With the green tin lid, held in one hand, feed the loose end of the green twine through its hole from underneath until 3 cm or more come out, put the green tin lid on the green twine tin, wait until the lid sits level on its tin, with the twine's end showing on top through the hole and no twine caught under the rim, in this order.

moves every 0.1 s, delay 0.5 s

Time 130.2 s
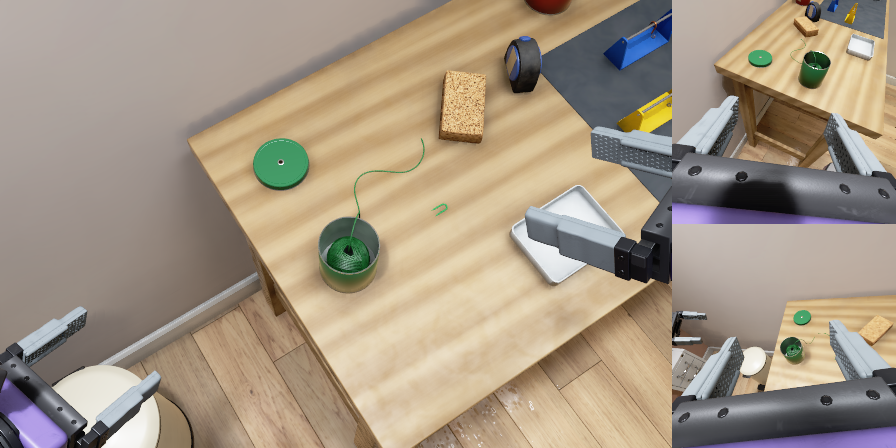C567 R543622311429547553565512575094e655636269 L441671289553548570577505437094e411672171

hold
B500500506
B500500520
B500500538
R498500500 L498500499 B500500552
L498500498 B500500559
R498500499 B500500557
B500500547
R501500500 B500500531
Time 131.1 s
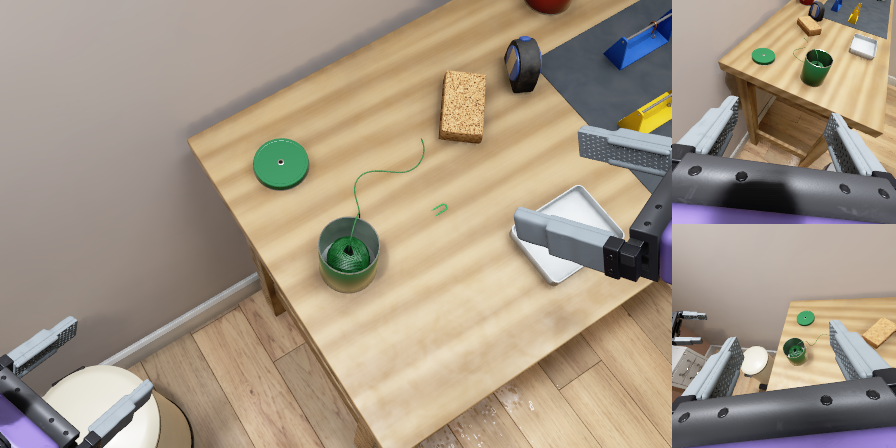C567 R537622311426547549560512579094e650636275 L436671283549548572581505441094e413672164

R502500501 L501500501
R503500501 L501500502
R502500501
hold
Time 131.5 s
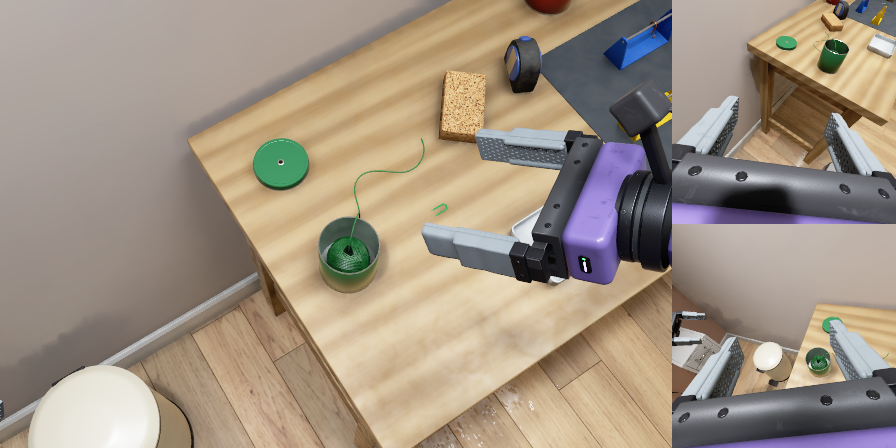C567 R517622308419547536546512588094e636636292 L423671264537548580589505456094e420672143

L500500500
hold
hold
hold
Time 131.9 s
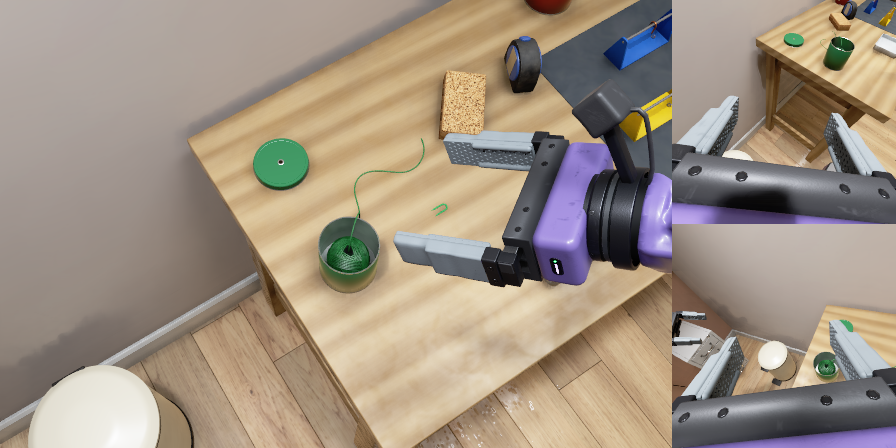C567 R515622308419547534545512589094e633636295 L422671262535548580590505458094e422672140

R501504504498504500500 L505502509500499500500
R501509508496509500500 L511504521499498500500
R501517515492516501500 L519508539498497500500
R502523521488522501500 L526511553498495500500
R503528525486527501500 L531513563498494500500
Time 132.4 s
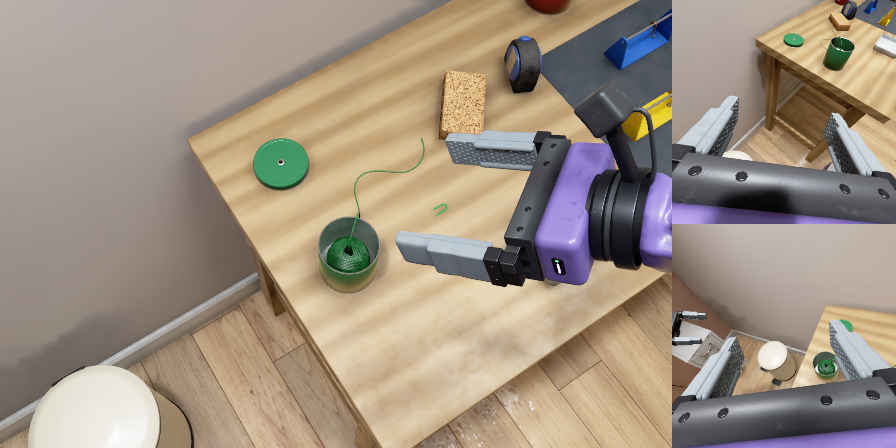C567 R515622308419547535545512589094e634636294 L422671262535548580590505458094e421672141

R503530526485530501500 L534514567498494500500
R504531526485531501500 L534514568498493499500
R504531525485531500500 L536515569498493499500
R504531525485531500500 L537514569498494499500
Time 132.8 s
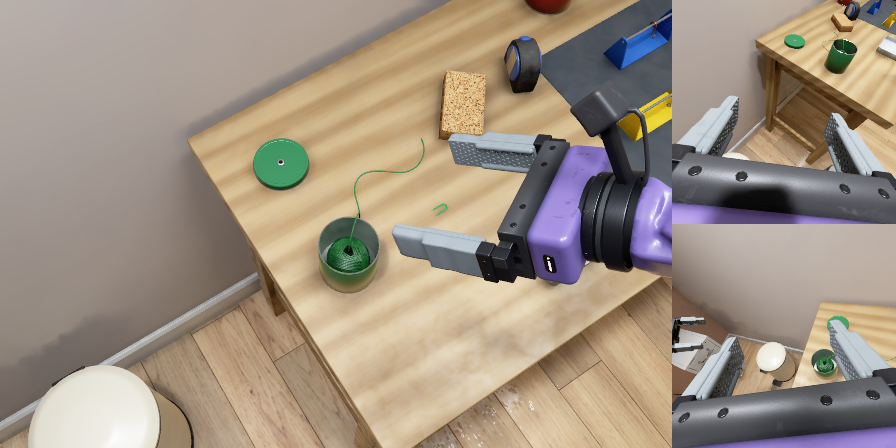C567 R515625310422548540552516584094e633636295 L425673268534549580591505459094e418667144

R504531524485530500500 L537514567498495500500e531433594
R504527521487526501500 L532512558499496500500e534451581
R504522516490521501500 L526510547499496500500e522482560
R503518513492518500500 L521508539499497499500
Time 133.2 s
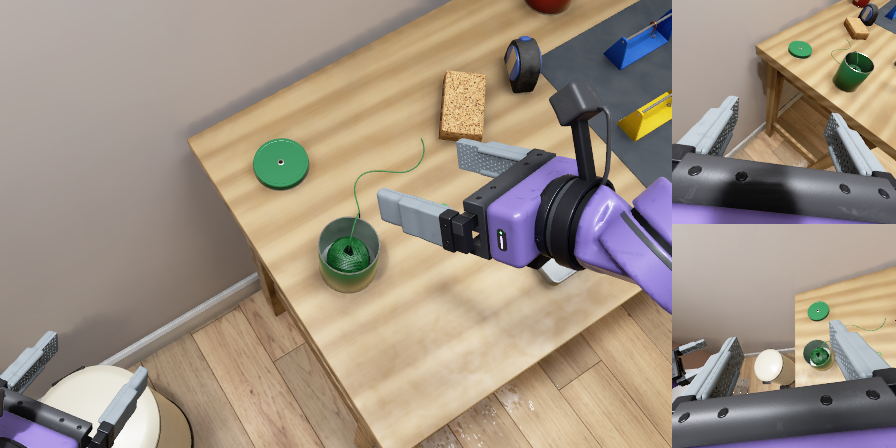C567 R516635319437556554576530558094e629633297 L436677291528552581594503465094e410641163

R502519512491518500500 L519508540500496499500
R502523516489522500500 L522511548500496500500
R503528520486526501500 L527516557499496500500
R504531522485529501500 L531518563499496500500
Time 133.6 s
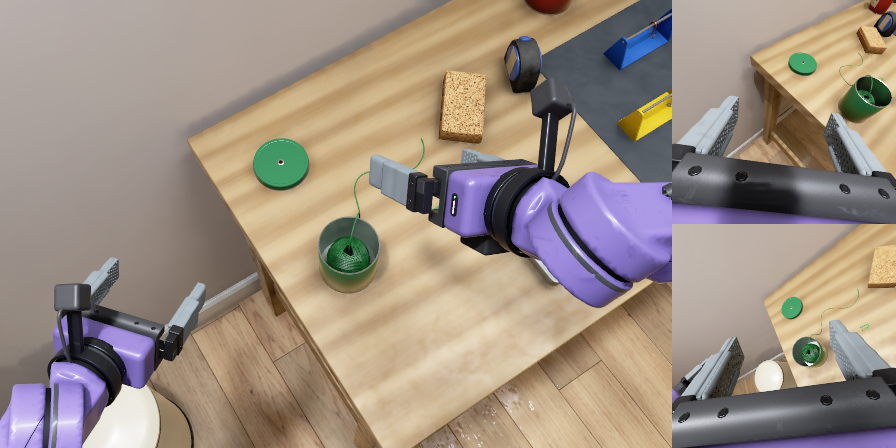C567 R518646327457566562590537522094e622630300 L448683313523554581596502472094e417619194

R505532522485530501500 L533519564499496500500
R504531520485530501500 L532518562499496500500
R503532520485530500500 L529515556499496499500
R503535522485530500500 L524512546
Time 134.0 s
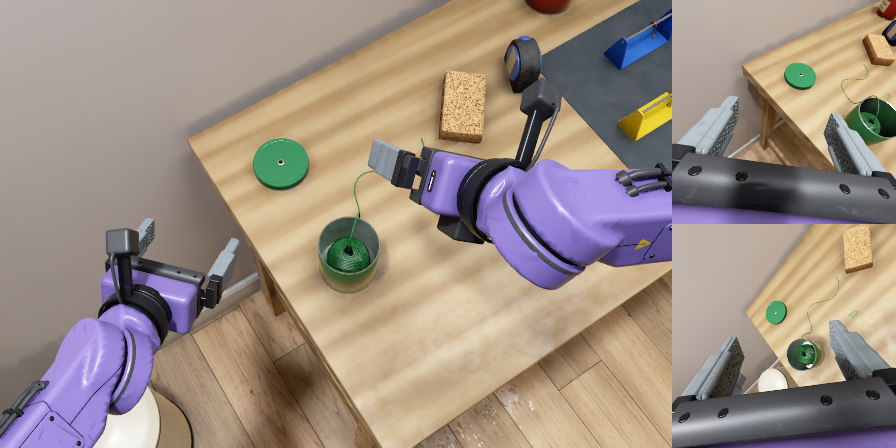C567 R519652332471573562592539496094e617628302 L455686327520555581597501475094e421622210

R503538525485530501500 L517508532
R502542527485530501500 L508504518
R501544528485530501500
R501546529485530501500
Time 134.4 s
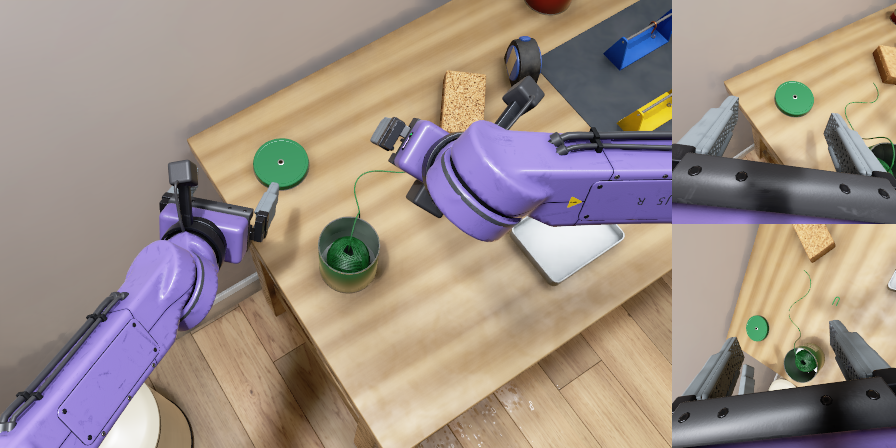C567 R520663340491583555583536458094e608627306 L466693349516557580598501479094e433629231

R501546530485530501500
R501545530485529501500
R500541528487527501500
R500532522490521501500
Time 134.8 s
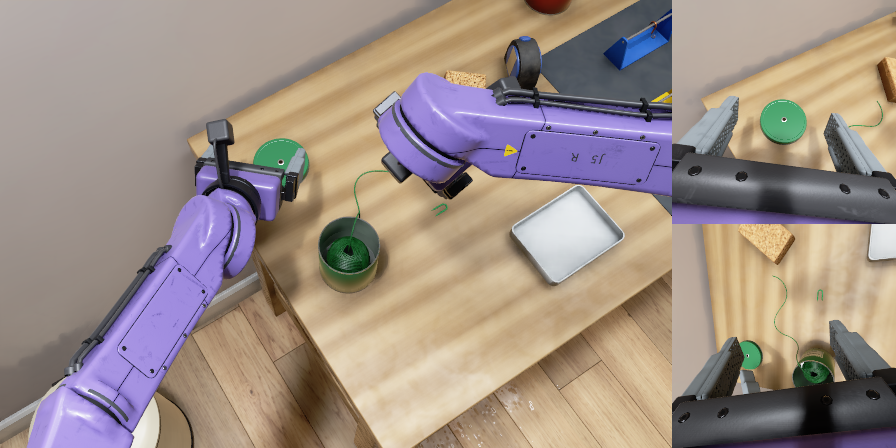C567 R521678350509593535558524422094e596632311 L473697361515558580598500482094e443636241

R499522514493514501500
R500511507497508501500
hold
hold
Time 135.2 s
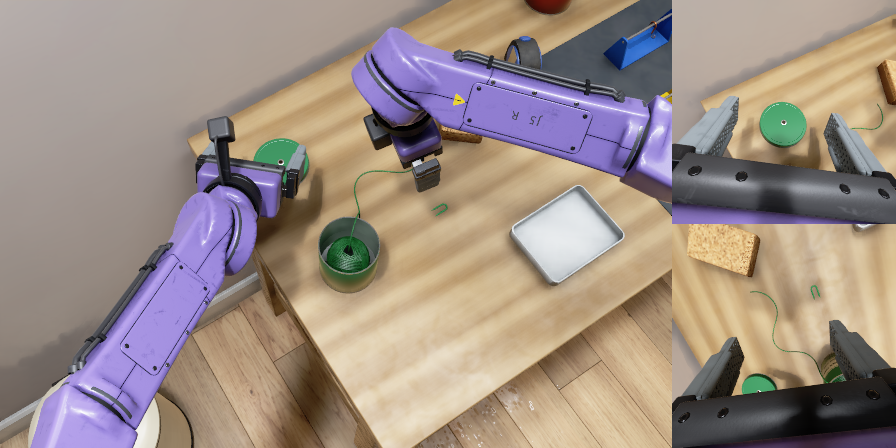C567 R522692359517597515530510405094e588638313 L473696362515557581598500482094e443636241

hold
hold
R496506501500499501484 L502507504
R493514502500499501460 L504515509500501500500
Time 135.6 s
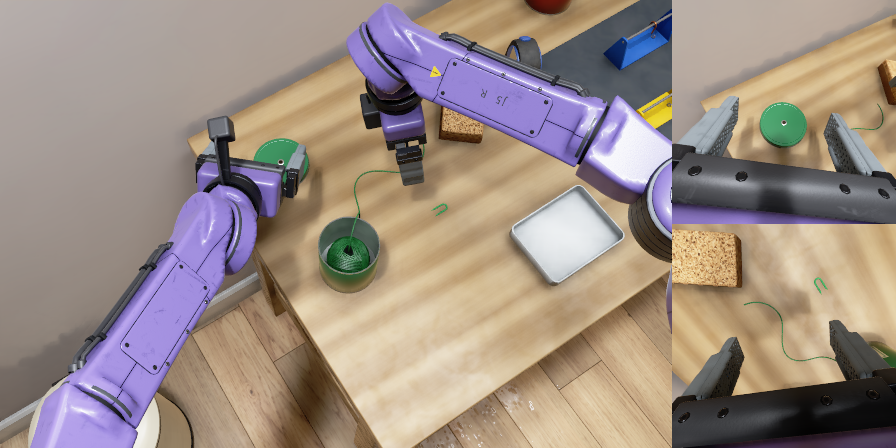C567 R522701365518598501509500400094e579644314 L473696362515557581598500482094e443636241

R487526503500499502460 L509528517500502500500
R483536504500499503460 L510536522500503500500
R483539503499499504468 L510539521500503500500
R486537502 L507537517500503500500
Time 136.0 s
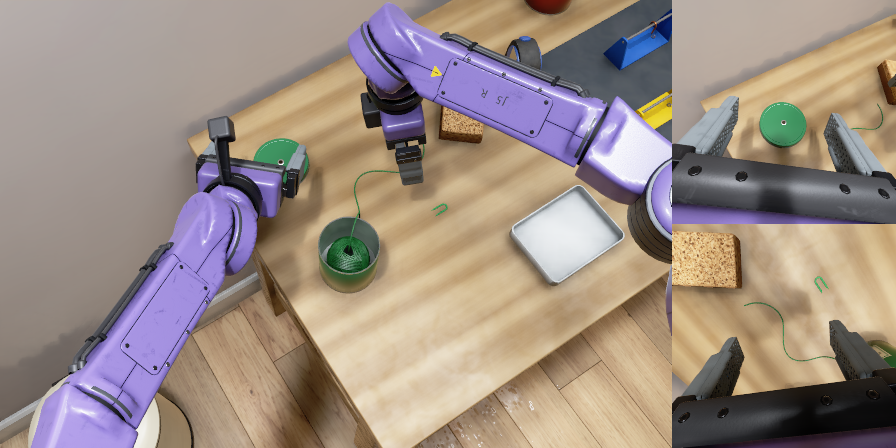C567 R522701365518598502509500400094e580644314 L473697362515557581598500482094e443636241

R491529501500500503500 L505531510
R495522500 L503525505
R498514500 L501518502
R499510500 L500512500
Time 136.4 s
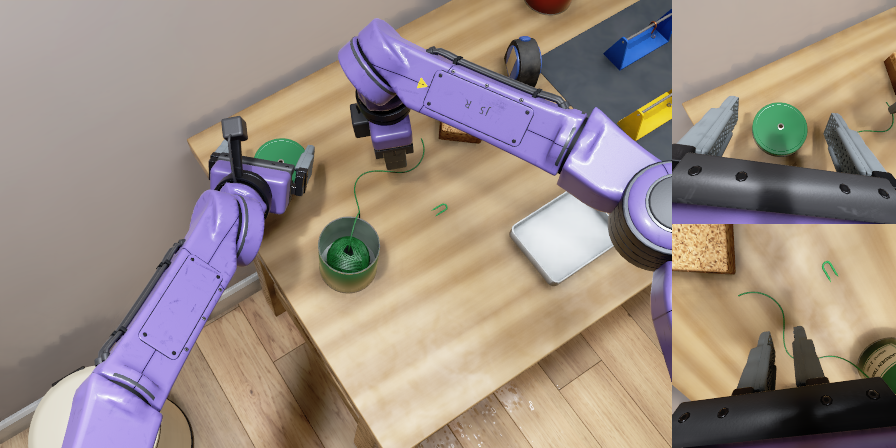C567 R517711366515599501510500401020e576648314 L476706367517558580598500479094e447645245

L499506500
hold
hold
hold
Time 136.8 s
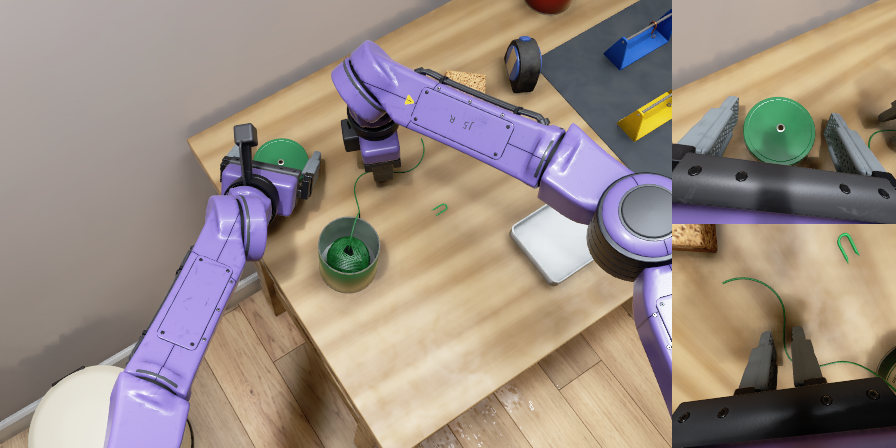C567 R514721366512599501510500401020e573655314 L478717371519558579597500477094e452659249

L500501500500500500460
L500500500500500500460
L499500501500500500460
L499500501500500500490
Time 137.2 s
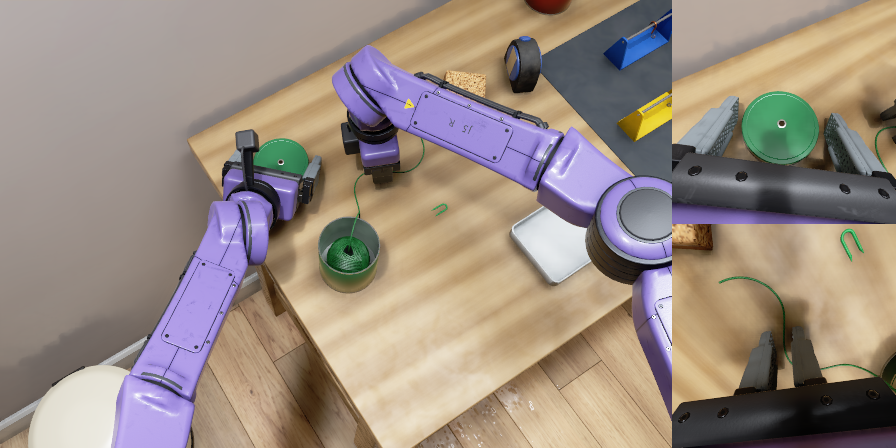C567 R514722366512599501510500401020e573656314 L478719371519558580597500477094e453661249

L500501500500500500490
L500500500500500500490
hold
hold
hold
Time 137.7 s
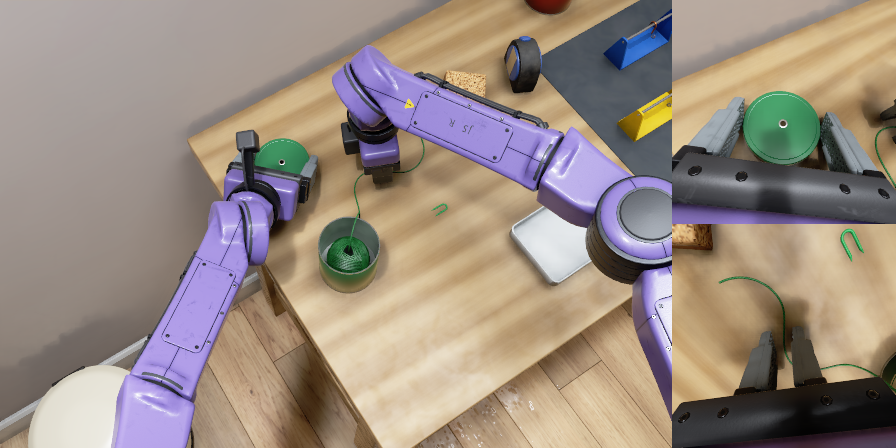C567 R514722366512599501510500401020e573656314 L477719371519557580597500477082e453661249

hold
hold
hold
hold
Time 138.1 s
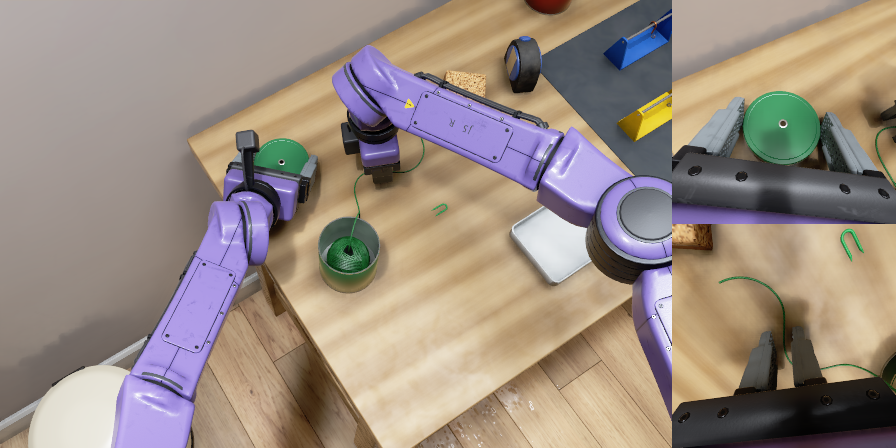C567 R514722366512599501510500401020e573656314 L478719371519557580597500477082e453661249

R500502500500499500497
hold
R500502500500500500497
hold
R500502500500500499497
hold
R500502500500500499497
R500502500500500500500
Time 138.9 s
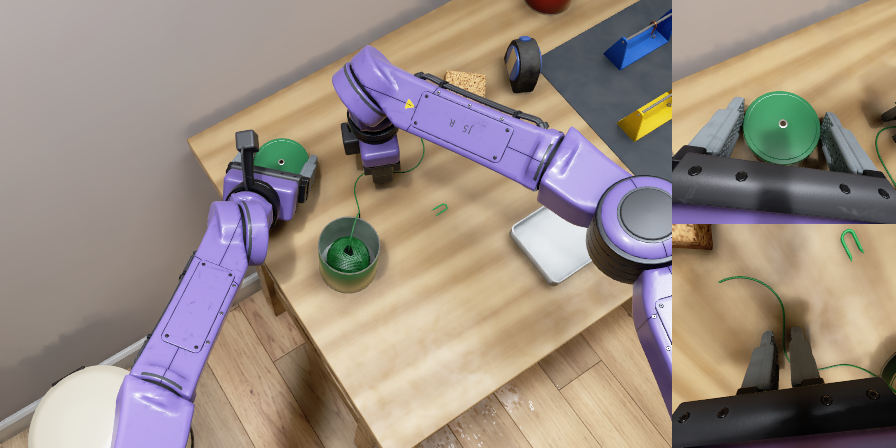C567 R514722366512599501511500401015e573656314 L477719371519557580597500477082e452661249

R500502500500500500497
hold
R500502500500500500497
hold
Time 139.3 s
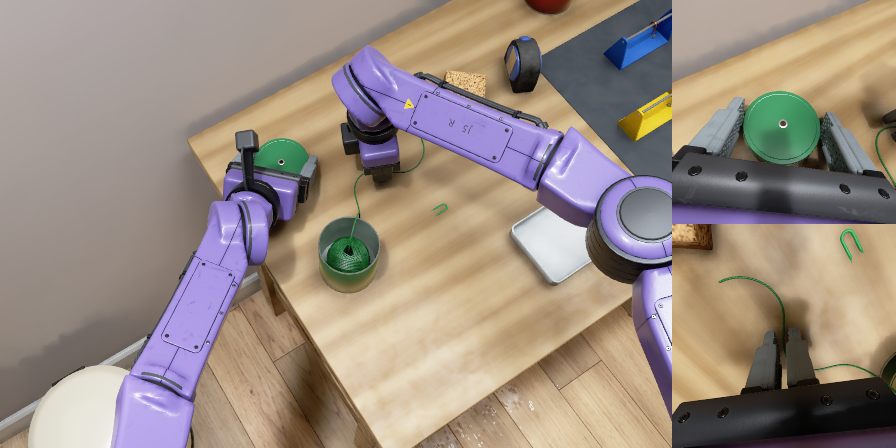C567 R514722366512599501511500401009e572656314 L477719371519557580597500477082e452661249

hold
hold
hold
hold
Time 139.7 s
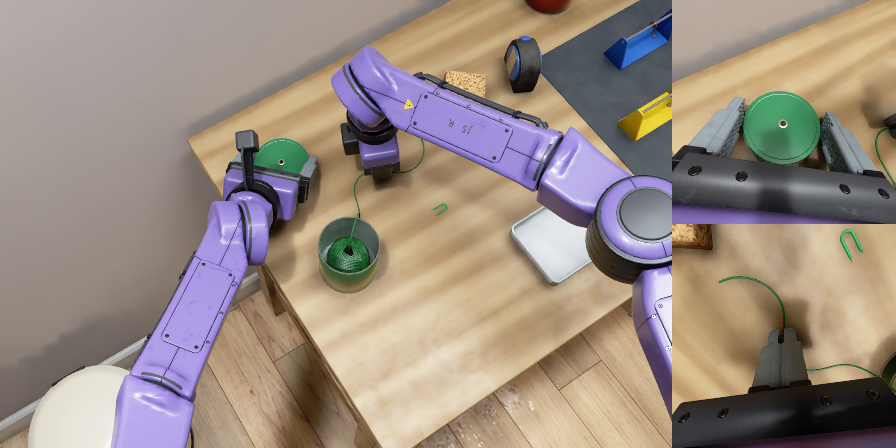C567 R514722366512599501510500401004e573656314 L477719371519557580597500477082e453661249

hold
hold
hold
hold
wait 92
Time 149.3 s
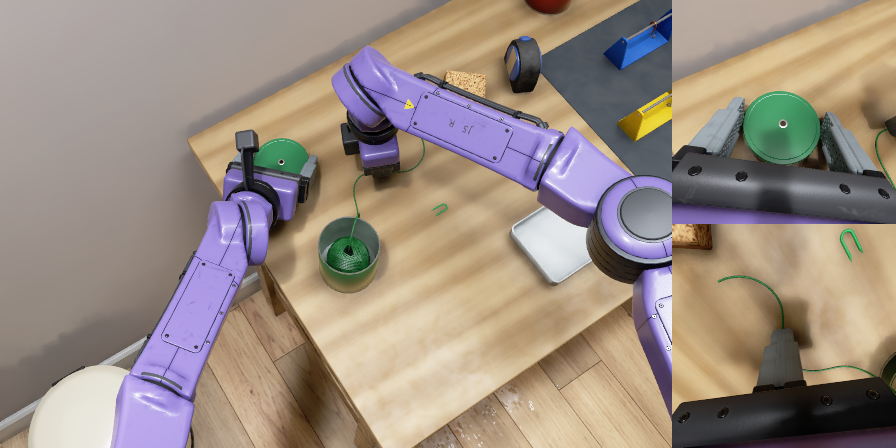C567 R514722366512599501510500401000e573656314 L477719371519557580597500477082e453661249

hold
hold
hold
hold
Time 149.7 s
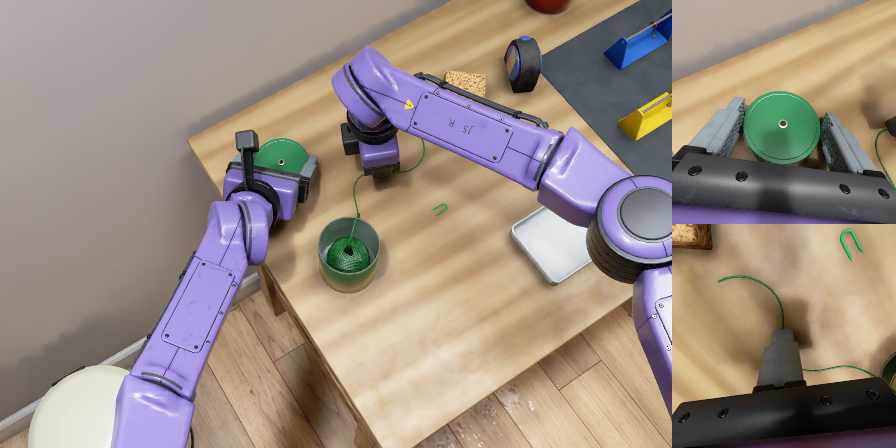C567 R514722366512599501510500401000e573656314 L477719371519557580597500477082e453661249

hold
hold
hold
hold
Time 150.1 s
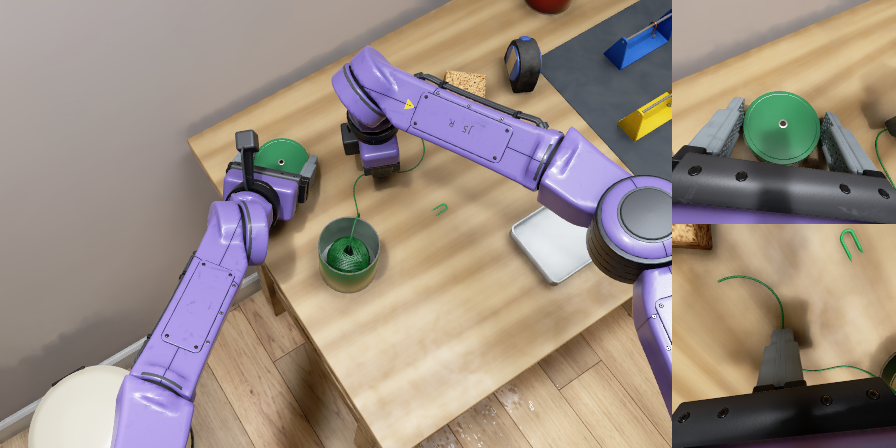C567 R514722366512599501510500401000e573656314 L477719371519557580597500477082e453661249

hold
hold
hold
hold
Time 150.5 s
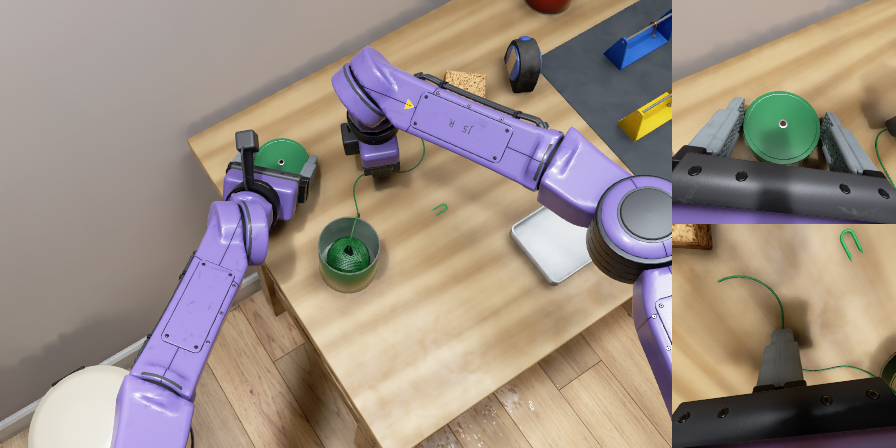C567 R514722366512599501510500401000e573656314 L477719371519557580597500477082e453661249

hold
hold
hold
hold
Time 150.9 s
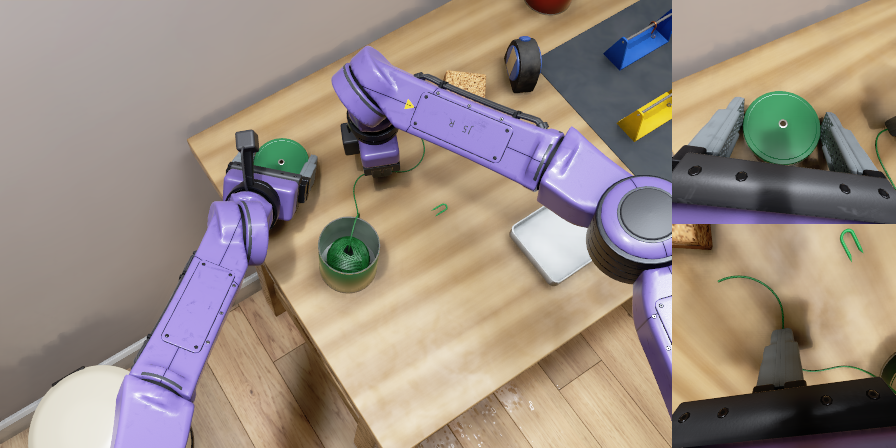C567 R514722366512599501510500401000e573656314 L477719371519557580597500477082e453661249

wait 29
R500498500 L500496501
R500493500 L500490500
R500484500 L500481498500499501500
R500474499 L499473495
R501467497 L498465487501501504500
R501464496 L498462477501503507500e486444488
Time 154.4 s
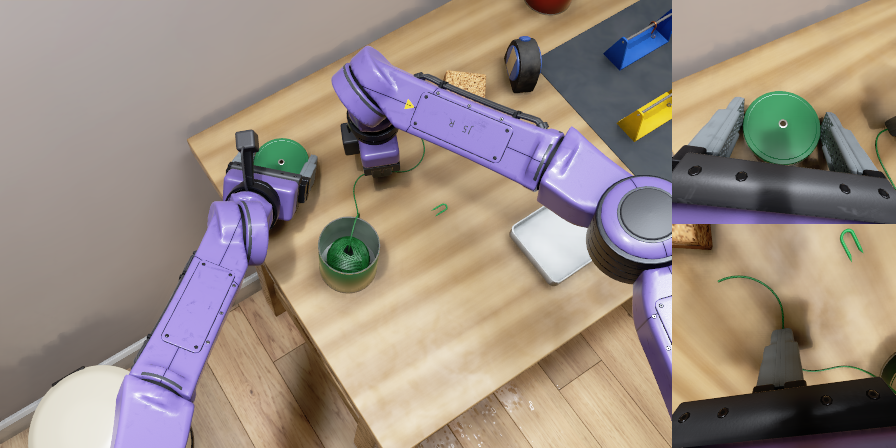C567 R514722366512599501510500401000e573656314 L477719371519557580597500477082e453661249

R501463494 L496461464502505512500e485431481
R501462492 L495462454502507515500
R501462491 L495464447502508517500
R501463490 L498467444503509518500
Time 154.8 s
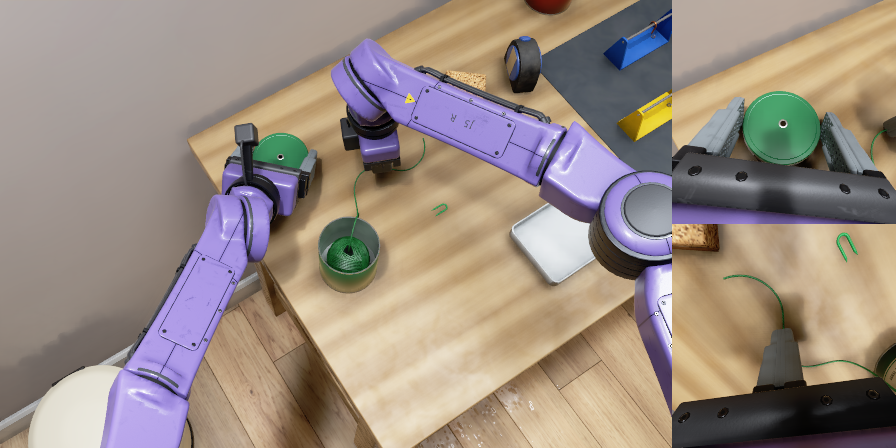C567 R514717366512599501510500401000e573653314 L477714371518557580597501478082e451656248

R501466490 L503472445504511520500
R501469491 L508477447506513522500
R502472491 L514483450507515524500
R502474491 L519488451508516525500
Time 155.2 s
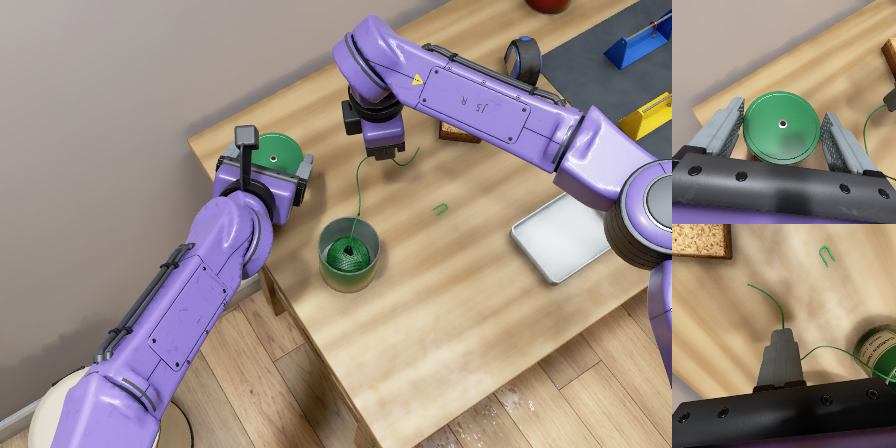C567 R514705365512599501510500401000e575647314 L476700361515557581595513473082e446635243

R501476490 L522491451509516525500
R501476490e504491498 L523492452509517525500
R501478491 L523494454510517525500
R501480491 L524497458512516525500
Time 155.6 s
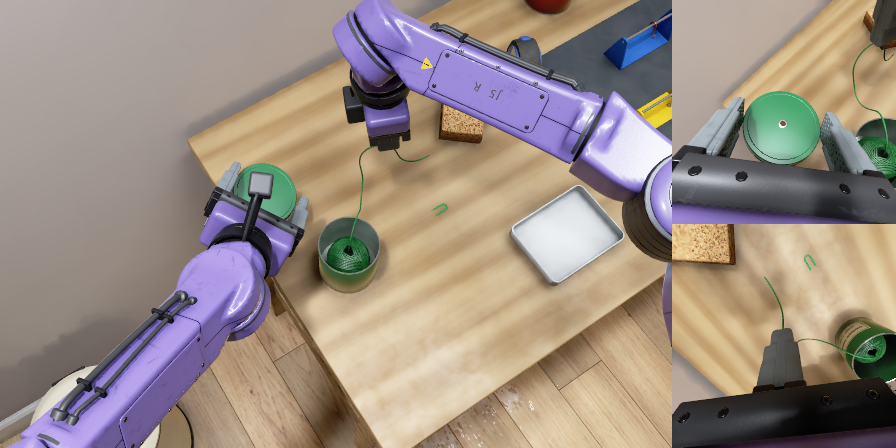C567 R515693361512599502510500401000e577640313 L476690342511556582586536464082e437622230

R501484493 L525500463514515525500
R501487494 L526503468516515524500
R501490495 L527505472517515523500
R501491495 L528506474517515521500
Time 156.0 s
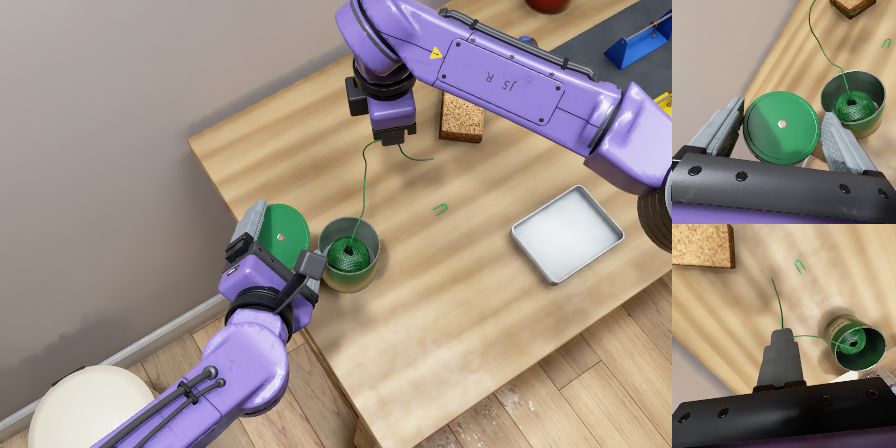C567 R515684358512599502510500401000e579636312 L483686325511551586563563455082e433616220

R500492496 L527506476517514519500
R500493496 L524506478515513517500
R500495497 L519504483512510514500
R500496498 L513503487509507510500
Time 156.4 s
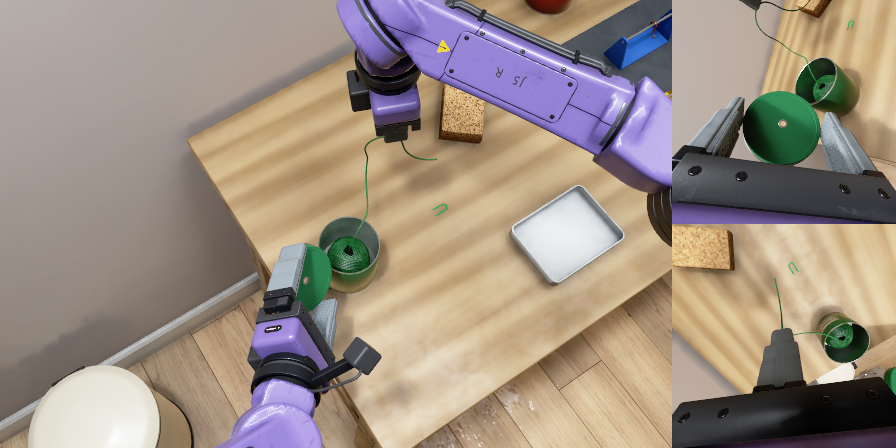C567 R515678355512599502510500401000e580633312 L490686312514540590533584457082e433613218

L507502493
L503501497502502502500
hold
hold
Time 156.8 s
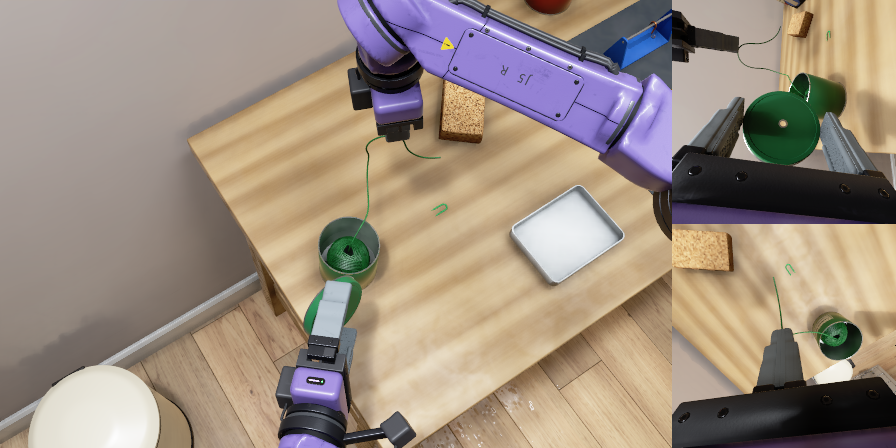C567 R515675354512599501510500401000e581632311 L500688303521526594505596472082e437613223

L500500500
hold
hold
hold
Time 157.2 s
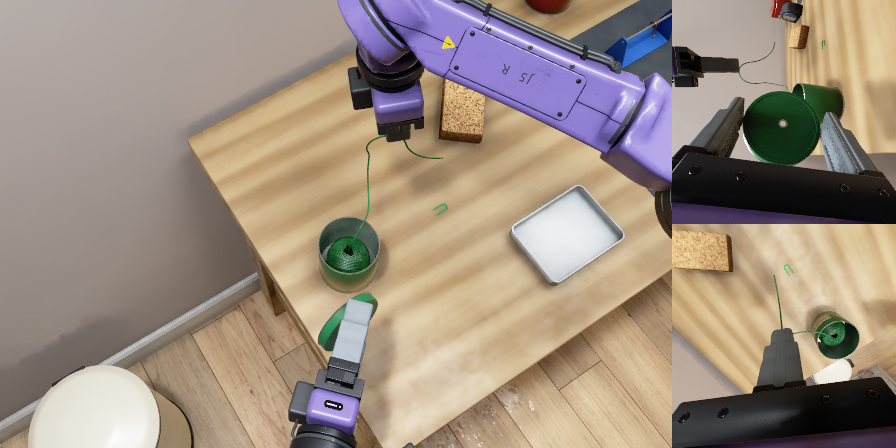C567 R516674353512599501510500401000e581631311 L503688300525521595495598480082e439613225

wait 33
R501500499500502500500 L501500500500500501500
R501500499500505500500 L502500501501500502500
R502500498500509499500 L504501502
R502500497499514499500 L506501503501501503500
R503500496499518499500 L509501504502501504500
R503500495499522499500 L510501505502501505500
R503500495500524499500 L512502506502501505500
R503500495499526499500 L512502506502501505500
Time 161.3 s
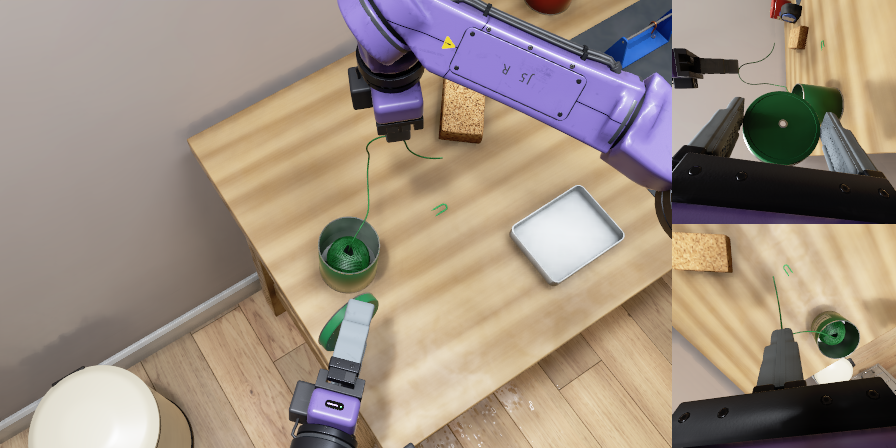C567 R516674353512599501508500400000e581631311 L503689300525521594494598480082e439613225

R503500495499526499500 L512502506502501505500
R503500494499526499500 L512501506503501506500
R503499494499526498500 L512501506503501506500
R503499494499526498500 L512501505503501506500
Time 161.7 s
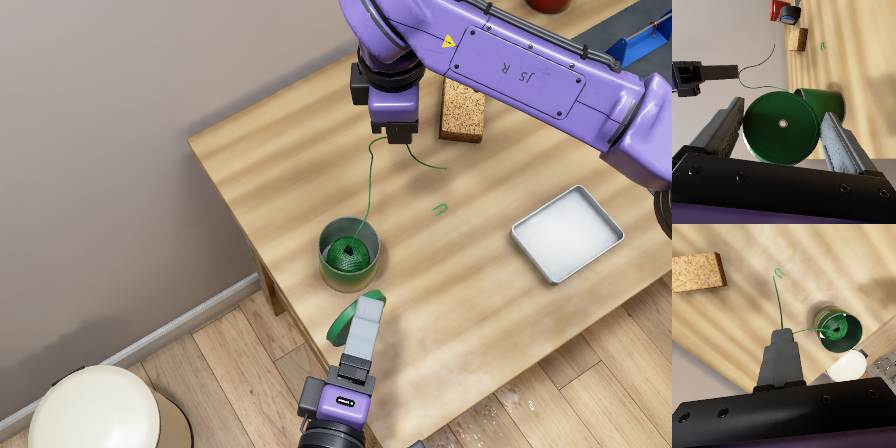C567 R516674352513599498489499401000e581632311 L506689301525520595490598482082e443613228

R503499495499525498500 L511502505502501505500
R503500495500524499500 L511502505502502505500
R503500495500522499500 L510501505502501504500
R502500496500519499500 L509501505502501504500
